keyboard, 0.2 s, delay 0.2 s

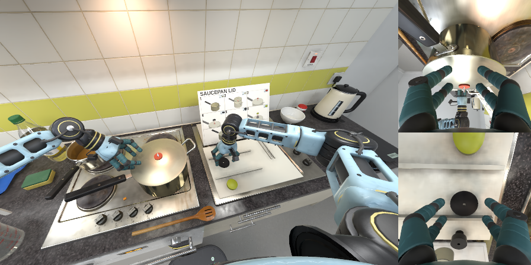R 124 554 371, 0 100 -1, -96 0 -26, 69, tips 19 -42 131, 19 43 131, -19 42 131, -19 -43 131. L -252 443 300, 56 82 13, -22 0 97, 44, tips 19 30 131, 19 -30 131, -19 -30 131, -19 30 131. Base. Camera 616, 0 71 71, 100 0 0

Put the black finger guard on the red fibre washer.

R> d1 f3 x14 thumb 0 3 0 index 0 -2 0 middle 0 -3 0 ring 0 2 0
